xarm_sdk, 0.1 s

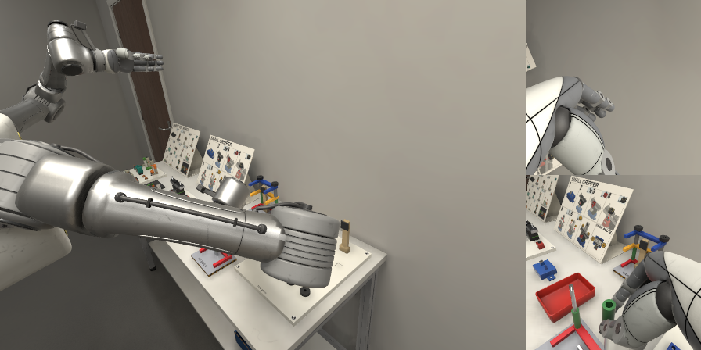R 525 -119 186, -11 49 -86, 97 25 2, 1, tips 17 38 134, 18 63 135, 7 49 67, -12 46 60. L 583 132 694, 66 -75 -11, -74 -67 12, 104, tips 9 10 133, 25 -112 135, 6 -113 135, -11 -113 131. Base. Camera 8 -705 684, 72 55 -42, 57 -81 -9
right.set_servo_cartesian([524.8, -119.3, 185.9, 178.7, -30.3, 105.0])
right.set_gripper_position(12)
right.move_thumb(16.6, 38.3, 133.8)
right.move_index(17.6, 63.3, 135.4)
right.move_middle(7.2, 48.5, 67.3)
right.move_ring(-11.6, 46.3, 60.1)
left.set_servo_cartesian([582.6, 132.0, 693.7, 132.5, -80.9, -0.7])
left.set_gripper_position(850)
left.move_thumb(8.8, 9.9, 133.1)
left.move_index(24.9, -112.5, 134.8)
left.move_middle(6.5, -112.5, 135.3)
left.move_ring(-11.4, -113.3, 131.3)
base.move(0.0, 0.0, 0.0)

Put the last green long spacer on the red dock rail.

right.set_servo_cartesian([523.9, -119.0, 175.6, 178.6, -30.3, 105.0])
right.set_gripper_position(0)
right.move_thumb(19.5, 57.3, 126.8)
right.move_index(21.0, 44.1, 128.3)
right.move_ring(-11.6, 46.3, 60.0)
left.set_servo_cartesian([582.3, 132.1, 693.8, 132.8, -80.8, -1.0])
